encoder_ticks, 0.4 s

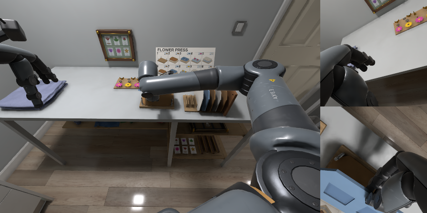R joints 79 64 -81 111 64 -79 -87, 645 -214 145, 81 -37 -45, -41 19 -89, 0, tips 16 39 123, 24 54 125, 6 55 124, -13 42 57. L joints 68 74 -29 132 79 -101 67, 498 162 355, 0 0 -100, -100 0 0, 96, tips 17 13 122, 29 -106 123, 6 -107 125, -18 -107 121. Torso joints 589. Base. Head -22 43. Camera 127 -31 548, 67 -27 -69, -37 -93 0
2943,2772,1132,3309,2777,1152,1057,0,16,39,123,24,54,125,6,55,124,-13,42,57,2821,2885,1718,3544,2943,898,2814,96,17,13,122,29,-106,123,6,-107,125,-18,-107,121,589,0,0,2048,1799,2542

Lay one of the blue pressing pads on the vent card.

2933,2768,1124,3307,2761,1159,1064,0,21,66,110,23,39,119,6,43,118,-13,42,57,2821,2885,1718,3544,2943,898,2815,96,17,13,122,29,-106,123,6,-107,125,-18,-107,121,589,0,0,2048,1799,2542
